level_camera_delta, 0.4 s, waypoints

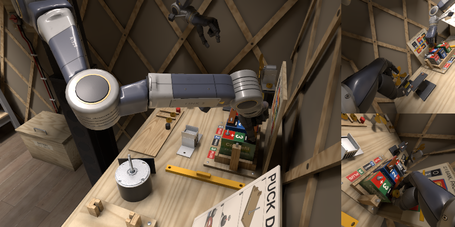R 221 442 516, 30 95 -8, 26 0 97, 12, tips 15 27 124, 15 65 126, 7 44 74, -10 40 66, -22 39 59. L 167 313 980, 36 85 -37, -59 52 61, 31, tips 15 -15 125, 15 -78 125, 6 -43 74, -10 -41 66, -22 -39 59. Base. Camera 574, -3 57 82, 100 5 0

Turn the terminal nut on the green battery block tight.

R500501500499536501488t501513497i502488496m500500496r500500496l501500497 L500500500500500500499t500501500i500500500m500499499r500500499l500500499 B500500500
